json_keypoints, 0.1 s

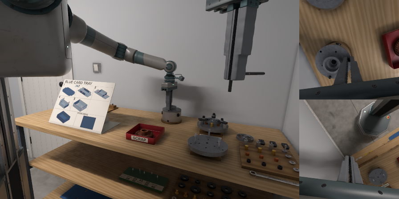R 426 -358 370, 0 0 -100, -6 100 0, 4. L 661 342 104, 0 0 -100, -82 -57 0, 9. Base. Camera 167 -599 390, 35 91 -21, 93 -36 1
{"right": {"points": [426.2, -358.2, 490.5, 426.6, -370.6, 370.5, 425.0, -346.3, 370.5]}, "left": {"points": [661.2, 341.8, 223.9, 649.2, 333.5, 103.9, 672.9, 350.0, 103.9]}, "base": [0.0, 0.0, 0.000]}

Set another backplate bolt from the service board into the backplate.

{"right": {"points": [426.0, -358.0, 490.6, 426.3, -368.4, 370.6, 425.0, -348.4, 370.6]}, "left": {"points": [661.5, 341.4, 215.9, 652.1, 337.4, 96.0, 670.3, 345.6, 95.9]}}
